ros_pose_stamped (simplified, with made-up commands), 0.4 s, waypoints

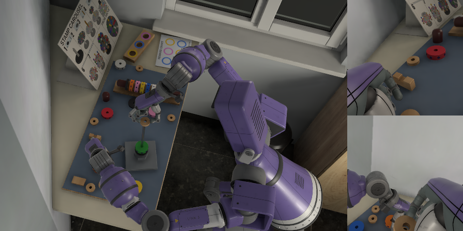R 509 1 285, -9 33 -94, 97 26 0, 19, tips 17 23 107, 17 69 108, 6 45 64, -10 43 56. L 661 30 32, -19 -28 -94, -82 58 0, 27, tips 16 -18 107, 16 -75 108, 6 -44 74, -10 -40 66. Base. Camera 390 740 1539, 2 -54 -84, -97 -21 12
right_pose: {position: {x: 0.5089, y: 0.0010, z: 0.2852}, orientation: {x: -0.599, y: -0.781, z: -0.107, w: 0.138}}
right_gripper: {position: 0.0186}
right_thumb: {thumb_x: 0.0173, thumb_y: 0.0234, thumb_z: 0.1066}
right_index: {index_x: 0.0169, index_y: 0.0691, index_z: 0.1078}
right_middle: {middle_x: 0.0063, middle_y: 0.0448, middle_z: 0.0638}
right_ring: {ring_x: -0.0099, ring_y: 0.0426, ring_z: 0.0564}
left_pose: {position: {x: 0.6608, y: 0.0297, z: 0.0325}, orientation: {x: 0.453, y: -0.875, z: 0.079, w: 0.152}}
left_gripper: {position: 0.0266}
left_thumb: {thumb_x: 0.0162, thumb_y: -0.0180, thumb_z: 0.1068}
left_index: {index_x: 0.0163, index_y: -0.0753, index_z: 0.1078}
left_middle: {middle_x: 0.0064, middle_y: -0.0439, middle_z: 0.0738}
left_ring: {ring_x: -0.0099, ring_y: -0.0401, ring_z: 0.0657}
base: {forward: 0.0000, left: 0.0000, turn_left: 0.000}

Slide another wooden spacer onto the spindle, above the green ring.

right_pose: {position: {x: 0.5092, y: 0.0005, z: 0.2745}, orientation: {x: -0.599, y: -0.781, z: -0.107, w: 0.139}}
right_gripper: {position: 0.0034}
right_thumb: {thumb_x: 0.0169, thumb_y: 0.0263, thumb_z: 0.1047}
right_index: {index_x: 0.0173, index_y: 0.0637, index_z: 0.1058}
right_middle: {middle_x: 0.0063, middle_y: 0.0448, middle_z: 0.0639}
right_ring: {ring_x: -0.0099, ring_y: 0.0426, ring_z: 0.0565}
left_pose: {position: {x: 0.6608, y: 0.0297, z: 0.0324}, orientation: {x: 0.453, y: -0.875, z: 0.080, w: 0.152}}
left_gripper: {position: 0.0270}
left_thumb: {thumb_x: 0.0158, thumb_y: -0.0180, thumb_z: 0.1073}
left_index: {index_x: 0.0163, index_y: -0.0746, index_z: 0.1076}
left_middle: {middle_x: 0.0065, middle_y: -0.0440, middle_z: 0.0736}
left_ring: {ring_x: -0.0099, ring_y: -0.0402, ring_z: 0.0654}
base: {forward: -0.0002, left: 0.0002, turn_left: 0.000}
